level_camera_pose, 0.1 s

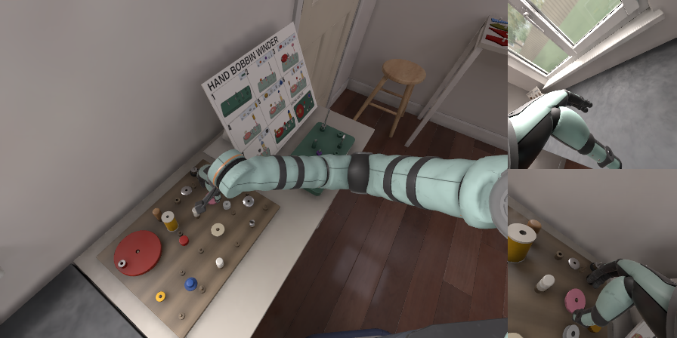R -94 559 353, 0 100 0, -57 0 82, 47, tips 13 10 104, 21 69 105, 5 69 105. L -111 293 -304, 0 100 0, 100 0 8, 81, tips 13 10 103, 18 -89 104, 3 -90 105. Base. Camera 612, 2 79 61, 100 -3 0
R476640338500600500443500582047t500500500i500500500m500500500 L472573174500600500600500508081t500500500i500500500m500500500 B500500500

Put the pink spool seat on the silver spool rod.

R476642338500600500443500582047m499500500
